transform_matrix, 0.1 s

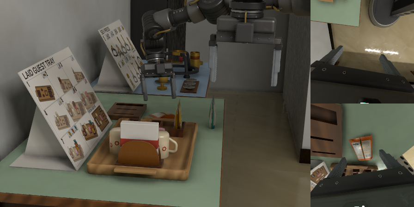R 596 -448 74, -16 34 -93, -91 -42 0, 98. L 360 321 323, 0 0 -100, -99 15 0, 110. Base. Camera 439 1334 546, 9 -96 -27, -99 -10 2
right matrix: 0.392 -0.906 -0.160 0.596 -0.840 -0.423 0.340 -0.448 -0.376 0.001 -0.926 0.074; gripper: 0.098
left matrix: -0.150 -0.989 -0.003 0.360 -0.989 0.150 0.004 0.321 -0.004 0.003 -1.000 0.323; gripper: 0.110
base: 0.000 0.000 0.000

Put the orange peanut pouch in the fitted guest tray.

right matrix: 0.392 -0.906 -0.160 0.594 -0.840 -0.423 0.339 -0.444 -0.375 0.001 -0.927 0.063
